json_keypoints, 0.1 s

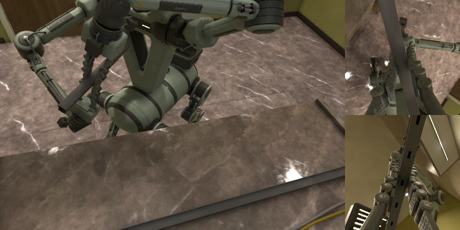R 478 141 105, -7 40 91, -17 90 -41, 19. L 475 157 143, 8 -39 -92, 17 -90 40, 22. Camera 791 601 578, -56 -35 -75, -57 82 5
{"right": {"points": [486.9, 92.9, -4.1, 481.4, 123.5, 113.4, 474.7, 158.3, 97.6]}, "left": {"points": [465.4, 204.6, 253.0, 479.0, 138.6, 151.6, 471.7, 176.3, 134.7]}}

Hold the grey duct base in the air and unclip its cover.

{"right": {"points": [489.2, 89.1, -13.0, 482.2, 128.4, 100.6, 478.8, 146.3, 92.4]}, "left": {"points": [465.6, 209.0, 262.8, 478.1, 146.6, 159.7, 472.6, 175.6, 146.6]}}
